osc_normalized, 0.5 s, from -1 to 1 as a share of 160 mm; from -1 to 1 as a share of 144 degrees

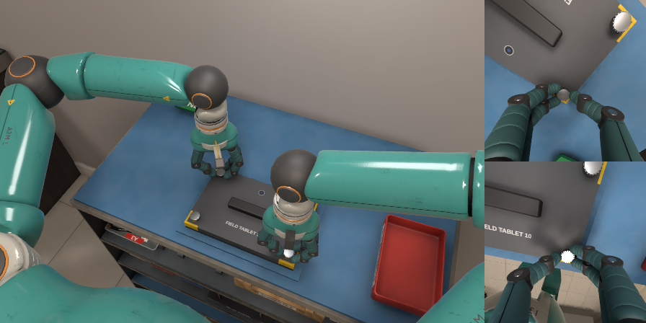R 355 -98 52, -1 0 -100, 27 -96 0, 12, tips 0 -14 146, 12 15 147, -12 16 147. L 472 98 52, 1 0 -100, -54 84 0, 12, tips 0 15 145, 12 -15 147, -12 -14 147. Base. Camera 64 -163 700, 55 27 -79, 41 -91 -4

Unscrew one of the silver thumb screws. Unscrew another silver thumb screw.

[-0.009, -0.010, 0.005, 0.003, 0.000, 0.349, 1.00, 0.000, 0.076, -0.047, 0.000, -0.097, -0.037, 0.000, -0.089, -0.035, -0.011, -0.013, -0.001, -0.004, -0.001, 0.352, 1.00, 0.000, -0.056, -0.031, 0.000, 0.072, -0.024, 0.000, 0.078, -0.025, 0.000, 0.000, 0.000]
